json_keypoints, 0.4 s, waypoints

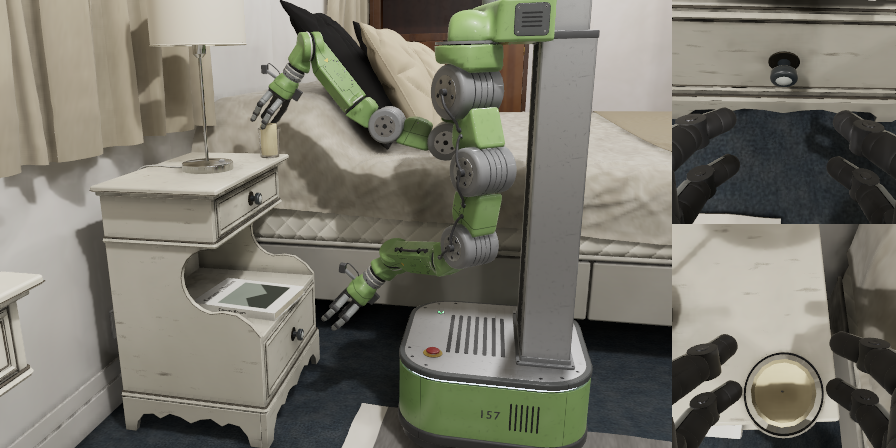R 679 -204 786, 59 -1 -81, -2 -100 0, 62, tips 18 -39 147, 18 39 147, -18 39 147, -18 -39 147. L 426 0 272, 68 0 -73, -1 -100 0, 65, tips 19 40 146, 18 -40 146, -18 -40 147, -18 40 147. Camera 31 1533 968, 23 -94 -26, -97 -24 -2
{"right": {"points": [608.7, -203.3, 882.8, 679.8, -163.6, 785.7, 678.4, -245.3, 785.6], "thumb": [18.4, -38.8, 146.7], "index": [18.4, 38.9, 146.5], "middle": [-18.4, 38.5, 146.7], "ring": [-18.4, -39.3, 146.5]}, "left": {"points": [343.7, 0.2, 359.3, 425.2, -42.6, 271.4, 425.9, 42.1, 271.6], "thumb": [18.6, 40.4, 146.2], "index": [18.4, -40.3, 146.3], "middle": [-18.4, -40.0, 146.5], "ring": [-18.4, 40.1, 146.5]}}

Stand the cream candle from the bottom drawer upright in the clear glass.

{"right": {"points": [604.1, -203.2, 902.9, 675.6, -163.6, 806.0, 674.1, -245.3, 806.0], "thumb": [18.4, -38.6, 146.7], "index": [18.4, 39.2, 146.5], "middle": [-18.4, 38.6, 146.7], "ring": [-18.4, -39.3, 146.7]}, "left": {"points": [344.2, 0.3, 359.9, 425.2, -42.6, 271.6, 425.7, 42.3, 271.6], "thumb": [18.6, 40.6, 146.2], "index": [18.4, -40.9, 146.3], "middle": [-18.4, -40.4, 146.6], "ring": [-18.4, 40.4, 146.6]}}
